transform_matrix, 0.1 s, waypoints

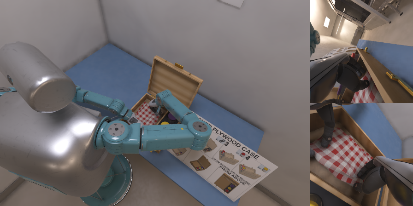R 403 -319 34, -2 -34 -94, 42 85 -32, 22, tips 15 28 125, 21 65 126, 4 66 126. L 266 -273 35, 25 -38 -89, 47 85 -23, 22, tips 15 -28 124, 21 -66 125, 4 -66 125. Base. Camera -95 -396 922, 53 11 -84, 28 -96 6
right matrix: -0.909 0.415 -0.024 0.403 0.398 0.852 -0.341 -0.319 -0.122 -0.320 -0.940 0.034; gripper: 0.022; thumb: 0.015 0.028 0.125; index: 0.021 0.065 0.126; middle: 0.004 0.066 0.126
left matrix: -0.845 0.472 0.250 0.266 0.363 0.851 -0.379 -0.273 -0.392 -0.229 -0.891 0.035; gripper: 0.022; thumb: 0.015 -0.028 0.124; index: 0.021 -0.066 0.125; middle: 0.004 -0.066 0.125
base: 0.000 0.000 0.000

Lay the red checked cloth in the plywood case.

right matrix: -0.909 0.416 -0.023 0.406 0.398 0.852 -0.341 -0.317 -0.122 -0.319 -0.940 0.094; gripper: 0.023; thumb: 0.015 0.028 0.124; middle: 0.004 0.066 0.125
left matrix: -0.845 0.473 0.250 0.273 0.363 0.851 -0.380 -0.264 -0.392 -0.230 -0.891 0.097; gripper: 0.023; middle: 0.004 -0.067 0.125
